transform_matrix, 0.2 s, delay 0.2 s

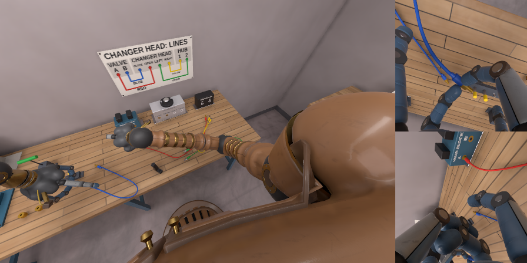R 618 160 224, 67 42 -61, -74 39 -55, 0, tips 0 24 139, 30 0 179, 0 -22 100, -30 0 179. L 508 441 145, 13 -8 -99, -87 47 -15, 7, tips 0 13 164, 116 0 177, 0 -13 159, -116 0 177. Base. Camera 101 -28 808, 52 -26 -81, -44 -90 0
right matrix: -0.009 -0.743 0.669 0.618 -0.821 0.387 0.419 0.160 -0.570 -0.545 -0.614 0.224; gripper: 0.000; thumb: 0.000 0.024 0.139; index: 0.030 0.000 0.179; middle: 0.000 -0.022 0.100; ring: -0.030 0.000 0.179
left matrix: -0.476 -0.869 0.133 0.508 -0.879 0.470 -0.077 0.441 0.004 -0.153 -0.988 0.145; gripper: 0.007; thumb: 0.000 0.013 0.164; index: 0.116 0.000 0.177; middle: 0.000 -0.013 0.159; ring: -0.116 0.000 0.177
base: 0.000 0.000 0.000

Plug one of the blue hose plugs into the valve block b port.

right matrix: -0.009 -0.744 0.669 0.619 -0.821 0.387 0.420 0.160 -0.571 -0.545 -0.614 0.224; thumb: 0.000 0.034 0.123; middle: 0.000 -0.024 0.106
left matrix: -0.692 -0.697 0.189 0.565 -0.722 0.667 -0.184 0.426 0.002 -0.264 -0.964 0.148; gripper: 0.000; thumb: 0.000 -0.003 0.147; middle: 0.000 0.006 0.142
